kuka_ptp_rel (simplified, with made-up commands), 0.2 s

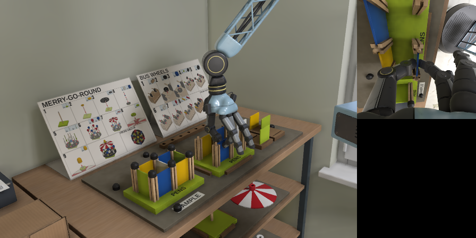R joints 3 55 41 108 -49 44 -135, 582 290 110, -11 -3 -99, -92 -38 12, 0, tips 0 -11 174, 30 98 176, 0 9 177, -30 95 177. Torso joints 619. Camera -377 848 627, 86 -36 -36, -40 -91 -5

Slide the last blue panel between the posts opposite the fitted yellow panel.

PTP_REL {A1 -0.16, A2 0.23, A3 -0.14, A4 -0.15, A5 -0.12, A6 -0.07, A7 0.08}
